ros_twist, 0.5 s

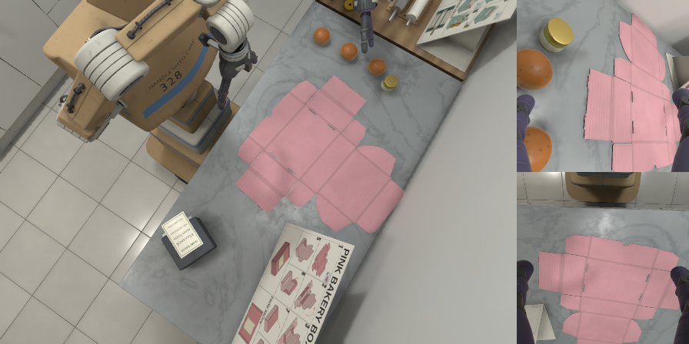R 285 9 295, 0 0 -100, 0 100 0, 126, tips 0 -74 146, 0 74 147. L 501 393 130, 60 -58 -55, -3 -70 71, 126, tips 0 75 146, 0 -74 147. Base. Camera 533 -279 1068, -10 16 -98, 84 55 0

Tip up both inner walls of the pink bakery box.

right_twist: {linear: {x: 0.000, y: -0.001, z: 0.000}, angular: {x: 0.00, y: 0.00, z: 0.00}}
right_gripper: {position: 0.126}
right_thumb: {thumb_x: 0.000, thumb_y: 0.000, thumb_z: 0.000}
right_index: {index_x: 0.000, index_y: 0.000, index_z: 0.000}
left_twist: {linear: {x: 0.111, y: -0.305, z: -0.015}, angular: {x: 0.31, y: 0.00, z: -0.35}}
left_gripper: {position: 0.126}
left_thumb: {thumb_x: 0.000, thumb_y: 0.000, thumb_z: 0.000}
left_index: {index_x: 0.000, index_y: 0.000, index_z: 0.000}
cmd_vel: {linear: {x: 0.000, y: 0.000}, angular: {z: 0.000}}
